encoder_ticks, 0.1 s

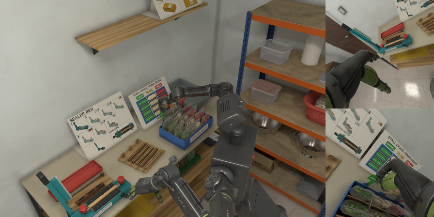R joints 92 70 -89 103 56 -68 59, 543 -401 185, 8 -4 -100, 93 -35 9, 0, tips 15 40 123, 23 51 125, 7 53 124, -10 38 59, -21 39 53. L joints 50 112 -15 131 106 -76 33, 308 359 345, 0 0 -100, -100 0 0, 96, tips 15 12 123, 21 -106 124, 4 -106 125, -13 -107 122, -28 -104 102. Torso joints 397. Base. Camera -59 1019 1361, 31 -74 -60, -93 -37 -4
3092,2847,1034,3215,2684,1271,2719,0,15,40,123,23,51,125,7,53,124,-10,38,59,-21,39,53,2618,3325,1881,3536,3259,1187,2427,96,15,12,123,21,-106,124,4,-106,125,-13,-107,122,-28,-104,102,397,0,0,2048

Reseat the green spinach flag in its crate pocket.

3092,2847,1034,3214,2685,1270,2719,0,15,38,123,23,54,125,7,55,124,-10,38,59,-21,39,54,2618,3325,1881,3536,3259,1187,2427,96,15,12,123,21,-106,124,4,-106,125,-13,-107,122,-28,-104,102,397,0,0,2048
